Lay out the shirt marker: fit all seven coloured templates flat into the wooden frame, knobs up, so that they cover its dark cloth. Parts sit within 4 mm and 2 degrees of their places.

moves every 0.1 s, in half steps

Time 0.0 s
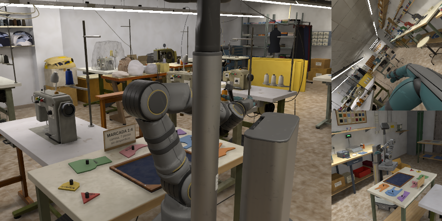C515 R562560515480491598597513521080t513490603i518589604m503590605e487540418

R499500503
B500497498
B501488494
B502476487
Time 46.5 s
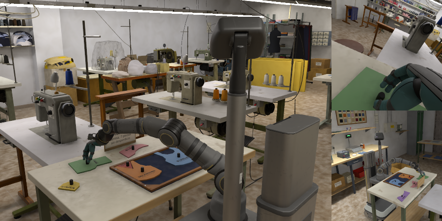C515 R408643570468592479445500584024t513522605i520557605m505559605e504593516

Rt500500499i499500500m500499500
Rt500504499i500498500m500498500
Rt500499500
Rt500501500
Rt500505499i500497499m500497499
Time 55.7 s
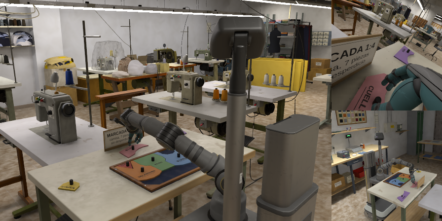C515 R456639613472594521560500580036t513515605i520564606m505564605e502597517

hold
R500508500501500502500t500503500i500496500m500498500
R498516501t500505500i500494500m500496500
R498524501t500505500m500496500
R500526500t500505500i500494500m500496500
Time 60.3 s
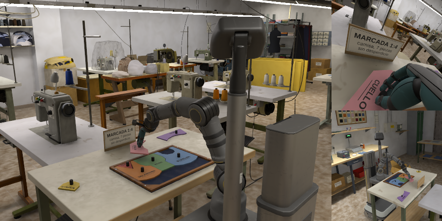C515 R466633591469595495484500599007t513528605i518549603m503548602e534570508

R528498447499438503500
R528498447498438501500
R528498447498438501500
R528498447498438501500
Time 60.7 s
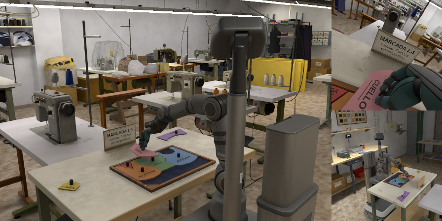C515 R471633581472594483449500586007t513528605i518549603m503548602e546567509

R526498448500436500500
R525498446500436500500
R525500446500436500500
R527500445500436500500
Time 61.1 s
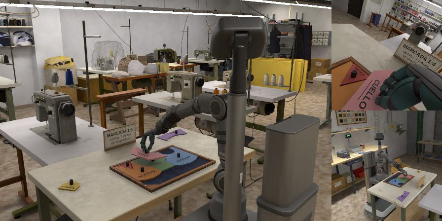C515 R476633571480594474421500561007t513528605i518549603m503548602e550566508

R527500445499438498500
R527500445499438498500
R525500446499438498500
R525500446499436498500
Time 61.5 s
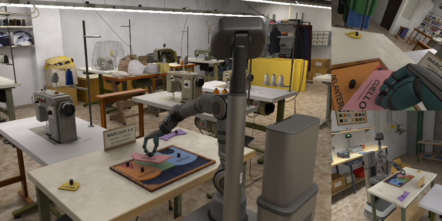C515 R481633561491594468404500527007t513528605i518549603m503548602e551566508

R525500446499436498500
R524500444499436498500
R524500444499438498500
R526500444499438498500
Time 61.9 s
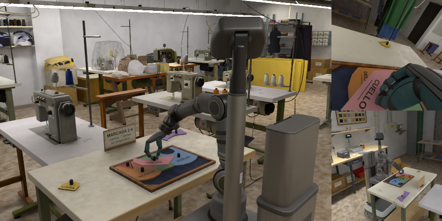C515 R485633551504595468401500489007t513528605i518549603m503548602e549567509

R526500444498438501500
R524500444498438501500
R522504448500444500500
R520510455499450498500
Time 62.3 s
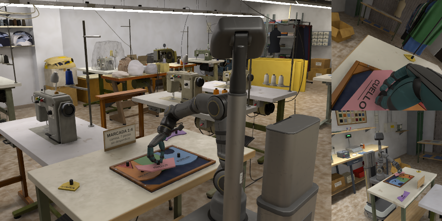C515 R490633541515595471412500453007t513528605i518549603m503548602e548567509

R519520462499458498500
R514530470499466498500
R509536481500478500500
R505532491
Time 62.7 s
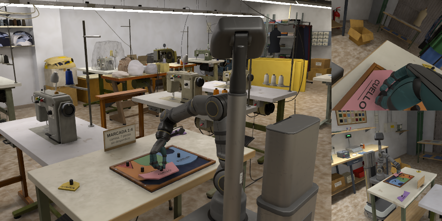C515 R493638535522594475424501435007t513528605i518549603m503548602e546567509

R501520497
hold
hold
hold
R502500504501498502500
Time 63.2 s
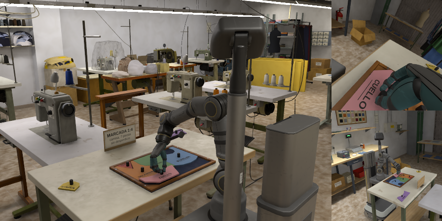C515 R493640535522594476425500434007t513528605i518549603m503548602e546567509

R502500504503498503500
R502502504
R501504502501498502500
R500506500
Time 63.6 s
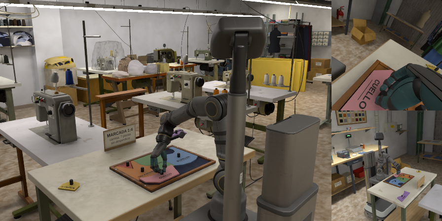C515 R493641535521595477426500433007t513528605i518549603m503548602e546567509

R500506500
R500508500
R501508502
R501508502
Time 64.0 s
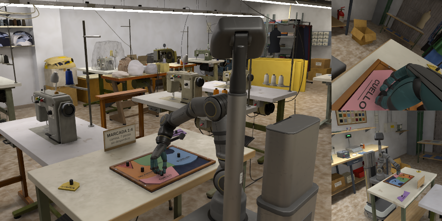C515 R493642535521595477426500433007t513528605i518549603m503548602e545567510

R501506502
hold
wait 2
R501500502t500505499i500497499m500497499
R499502503t500502500i500499500m500499500
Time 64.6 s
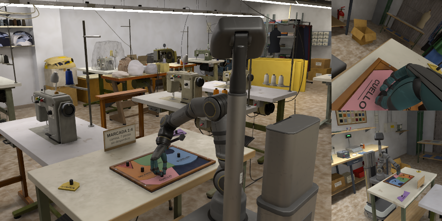C515 R493643535521595477426500433007t513528605i518549603m502548602e545567510

Rt500499500i500501500m500501500
R498496501t500499500i500502500m500502500
R497480499t500498500i500502500m500503500
R491462499500504500500t500497500i500503500m500503500
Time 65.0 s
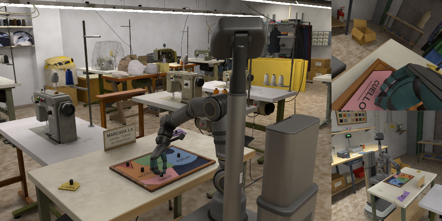C515 R493641535521595477426500433011t513526605i518551603m502550602e545567510

R465452495500512500500t500493500i500506501m500507501
R434454493499522498500t500489499i501512501m501512502
R399468486497534497500i501511501m502511502
R376484484495542498500i501507501m502508502e452510498
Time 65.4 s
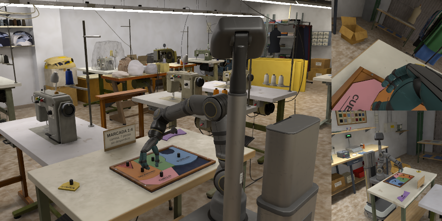C515 R481634533519595473417501444032t513517604i519562605m504561604e544567509

R364496481492546497500t499497500i501503501m502504501
R362500482492546497500
R360500482493548499500
R362500482496548500500
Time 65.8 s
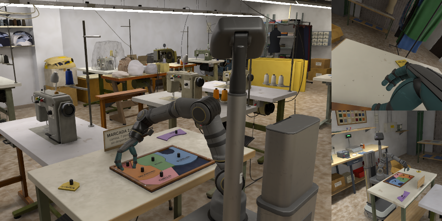C515 R456634530512593465405501469036t513515604i520564605m505564605e534570509

R362500480496548502500
R362502480499548503500
R362504480499548503500
R364506481501548502500
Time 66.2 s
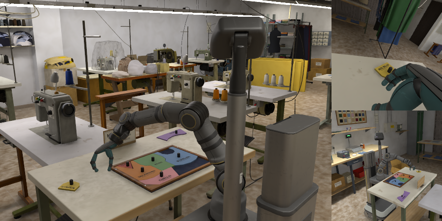C515 R432634526502592462400501497036t512515604i520564605m505564605e523575507

R373512481501544502500
R385518485501540502500
R401520487501534502500
R418516491501530502500e450544480
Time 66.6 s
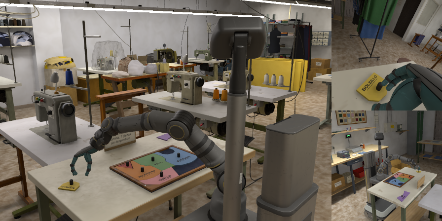C515 R411637523494593463402501520036t512515604i520564605m505564605e512583505

R439510493501522502500e462536481
R456504494501516502500e472528486
R476500499501510502500
hold
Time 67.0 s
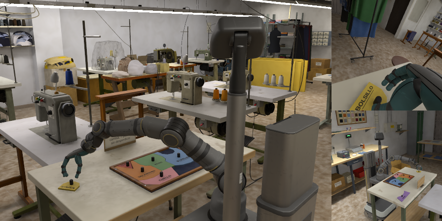C515 R404638522490593464404500529036t512515604i520564605m505564605e506588502

R498500501
hold
hold
R503508503498500501500t500506500i500495500m500495500
R503518503
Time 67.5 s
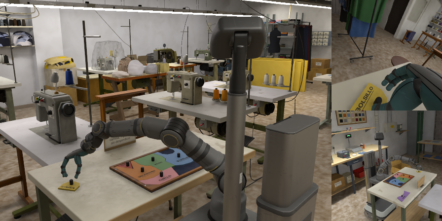C515 R404638522489593464404500529035t512515604i520563605m505563605e506588502

R503526503t500506500i500495500
R501528502t500505500i500495500m500495500
R501524502i500498500m500499500
R501516502t500501500i500498500m500499500
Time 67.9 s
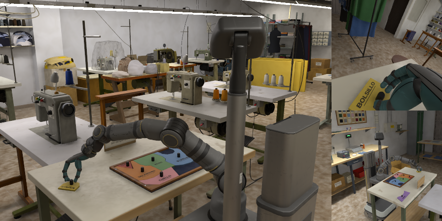C515 R404643522489592464404500529022t513522604i520557605m505557605e506589502

Rt500502500i500498500m500499500
Rt501506498i500496499m500497499
Rt500501500i500499500m500499500
Rt500499500m500499500
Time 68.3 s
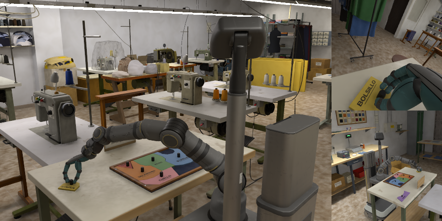C515 R404644522489592463404500529016t513526604i520554605m505556605e505589502

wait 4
R503498501
hold
hold
hold
Rt500503500i499498500m499498500
Rt500504500i499495499m499495498
Rt500504500
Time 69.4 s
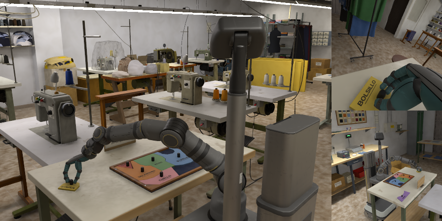C515 R404644522489592463404500529016t513525604i519554605m504554605e506589502

Rt500505500i499495499m499496498
Rt500505500i499495499m499496498
Rt500506499i499495498m500496498
Rt500507498m500496498
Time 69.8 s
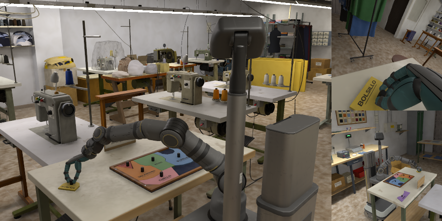C515 R404644522489592463404500529008t513528605i518550605m503549602e506589502

Rt500507498m500496498
Ri500496499
hold
Rt500507498
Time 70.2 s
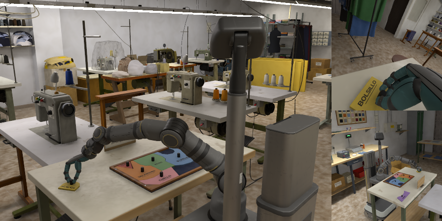C515 R404644522489592464404500529008t513528605i518549604m503548602e506589502

hold
hold
R501492502
R501484502504500500500
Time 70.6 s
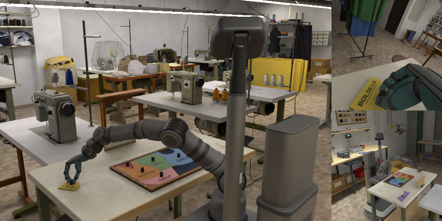C515 R404644522489592463404500529008t512528605i518549604m503548602e506589502

R501470502506500500500
R502458499508500499500
R502454499506500498500
R503456501506500498500
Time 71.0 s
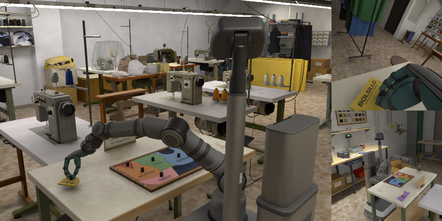C515 R404638522489594467404499529008t512528605i518549604m503548602e507588501

R501466502
R501476502
R501488502
R501494502
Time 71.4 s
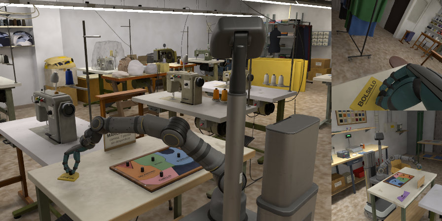C515 R404633522490594469404500529008t512528605i518549604m503548602e507587501

hold
hold
R515496511500508500500
R530494524500518500500
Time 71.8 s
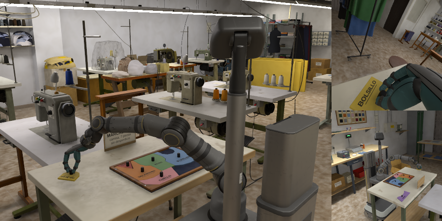C515 R405633523490595469405500531008t512528605i518549604m503548602e507587501

R553492543500532500500
R570496558498542501500
R585498569498552501500e564452471
R594500575498558501500e566456470
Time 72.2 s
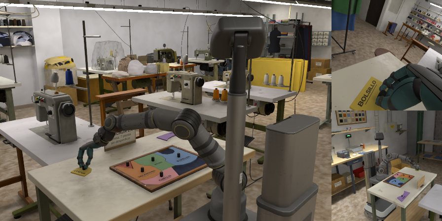C515 R417632533481594472416500555008t512528605i518549604m503548602e516579498

R598500578498560501500e563462469
R600500579499562503500e558468474
R600498579499562503500e551476472
R600500579499562503500e541486468
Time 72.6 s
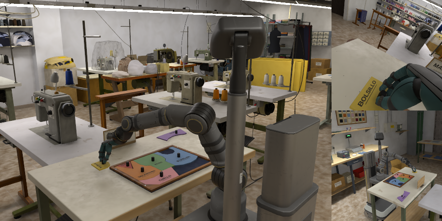C515 R434633546470593480442499582008t512528605i518549604m503548602e527573493

R599498580498562501500
R599500580500562500500
R596498579500562500500
R598498578502562499500
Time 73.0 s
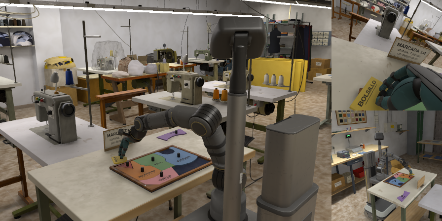C515 R451633560464593491476500597008t512528605i518549604m503548602e531573486

R596496579502562499500
R597498581501562497500
R596498579499562498500
R596498579499564498500
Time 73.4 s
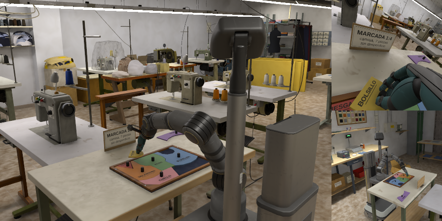C515 R468633574464593505513500599008t512528605i518549604m503548602e525577480

R596498579502564499500
R596500579502562499500
R594500580502560499500
R591500577500560500500
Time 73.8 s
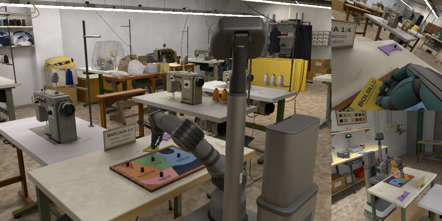C515 R485632588468593519549499587008t512528605i518549604m503548602e516583481

R584502571499556498500
R576508563499550498500
R563520552500540500500
R547532539502530499500
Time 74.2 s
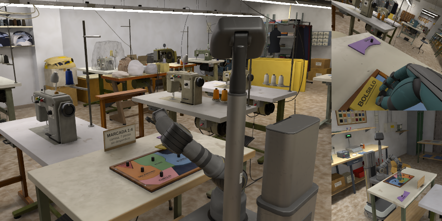C515 R498635599475593526572500569008t512528605i518549604m503548602e507589489

R527536523502518499500
R514532512
R504520505500504500500
hold
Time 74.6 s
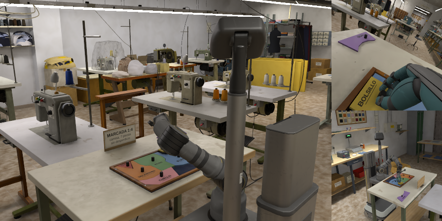C515 R501640601477593528576499565008t512528605i518549604m503548602e504592491

hold
hold
R501502502497498499500
R501504502496498500500
R501506502
